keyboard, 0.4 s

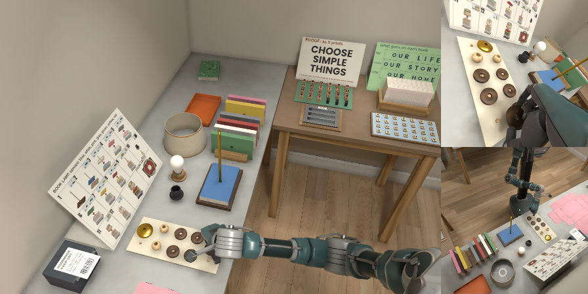R -44 997 569, -1 100 0, -39 0 92, 24, tips 16 20 106, 16 74 107, 6 43 67, -10 40 59, -21 40 54. Base. Camera 1054, -1 69 72, 100 1 0

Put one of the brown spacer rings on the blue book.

> d53 r58 w46 e1 x15 middle 0 1 -1 ring 0 2 -2 little 0 1 -1
